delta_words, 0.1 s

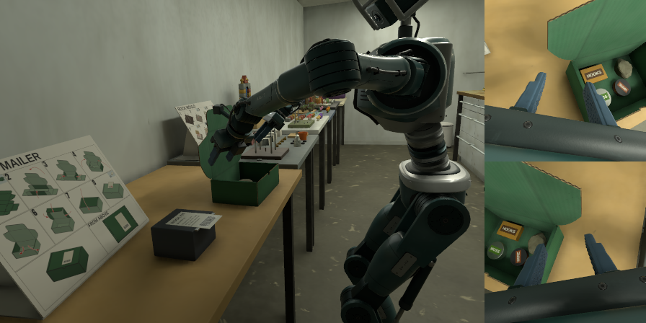R 47 227 1309, -70 71 -10, -14 0 99, 55. L -77 225 971, -44 71 55, 78 0 62, 55. Base. Camera 393, -1 24 97, 100 6 0

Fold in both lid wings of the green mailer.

R left 26 up 1 away 5 tipright 1 L left 25 up 1 away 13 tipright 1 B500500500
